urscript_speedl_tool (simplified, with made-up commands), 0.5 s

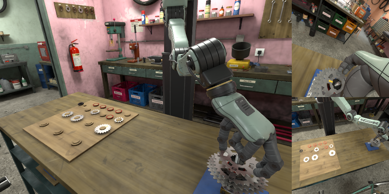R 223 294 316, -2 100 8, 57 8 -82, 70, tips 20 13 149, 30 101 150, 8 104 150, -14 52 67. Base. Camera 450, -2 37 93, 100 5 0

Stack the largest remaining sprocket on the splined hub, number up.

speedl(in_tool([0.000, -0.008, 0.005, -0.14, 0.00, 0.00]), a=5)
rq_move(134)
set_thumb([0.000, 0.000, 0.000])
set_index([0.000, 0.000, 0.000])
set_middle([0.000, 0.000, 0.000])
set_ring([0.000, 0.000, 0.000])
set_base([0.000, 0.000, 0.000])
